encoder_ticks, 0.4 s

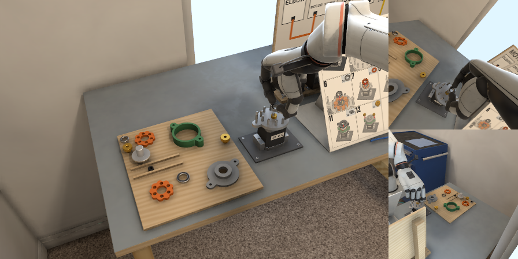R joints 23 -9 114 -2 45 -28, 555 -161 119, 0 -1 -100, 98 -21 1, 6, tips 25 46 155, 25 84 157, 9 64 89, -15 61 80, -31 59 73. Torso joints 300. Camera 107 315 635, 65 -35 -67, -53 -85 -7
2307,1943,3344,2024,2560,1728,6,25,46,155,25,84,157,9,64,89,-15,61,80,-31,59,73,300

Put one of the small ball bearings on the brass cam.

2308,1943,3353,2034,2548,1726,0,25,53,152,26,77,153,9,64,90,-15,61,80,-31,59,72,300
